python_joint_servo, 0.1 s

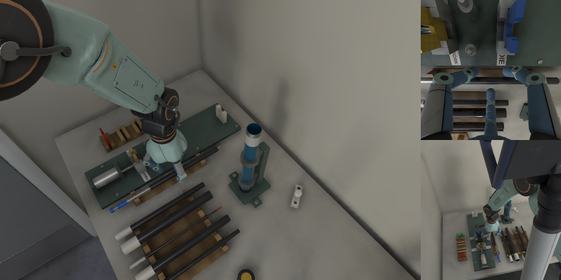R joints -33 42 103 -10 28 62, 393 278 27, 0 0 -100, 93 -36 0, 49, tips 0 -33 146, 29 16 147, -28 16 147. Torso joints 260. Camera 332 -126 694, 23 54 -81, 90 -43 -3
arm.servo_j([-0.575, 0.736, 1.792, -0.177, 0.488, 1.091])
arm.gripper.move(0.049)
arm.move_thumb(0.000, -0.033, 0.146)
arm.move_index(0.029, 0.016, 0.147)
arm.move_middle(-0.028, 0.016, 0.147)
torso.move(0.260)

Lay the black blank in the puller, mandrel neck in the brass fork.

arm.servo_j([-0.574, 0.758, 1.787, -0.183, 0.470, 1.096])
arm.gripper.move(0.050)
arm.move_thumb(0.000, -0.033, 0.147)
